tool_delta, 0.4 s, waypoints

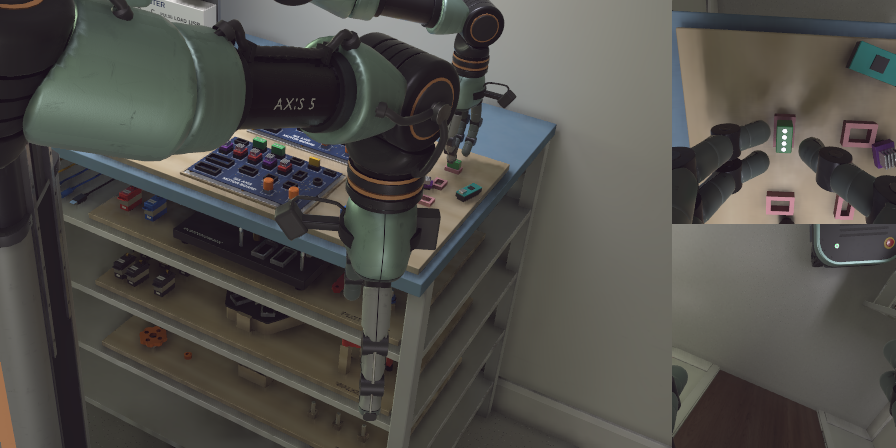R 60 516 600, 0 100 0, 0 0 100, 126, tips 0 -75 146, 12 74 147, -12 74 147. L 256 749 1378, 0 100 0, -50 0 -87, 19, tips 0 19 145, 12 -17 146, -12 -17 147. Base. Camera 1584, 4 55 83, 100 -6 0

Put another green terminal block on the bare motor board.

R500500500 L501500517500500500501t500500500i500501500m500500500 B500500500
